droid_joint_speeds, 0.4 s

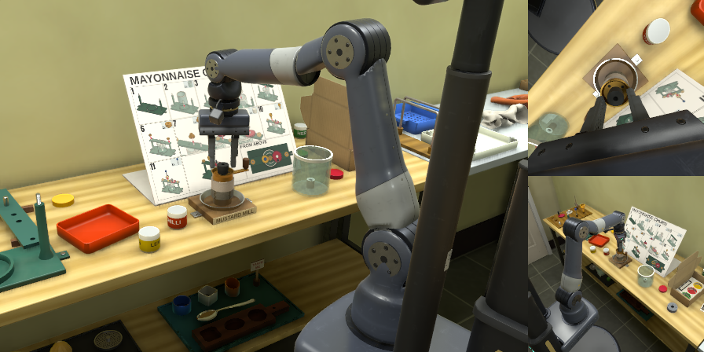R joints -1 28 73 0 79 -142, 530 11 123, -1 1 -100, 60 80 0, 37. Torso joints 411. Camera -327 809 625, 61 -67 -42, -72 -69 5

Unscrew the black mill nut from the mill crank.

[0.00, -0.01, 0.01, 0.00, -0.02, 2.06, 0.66, 0.000]
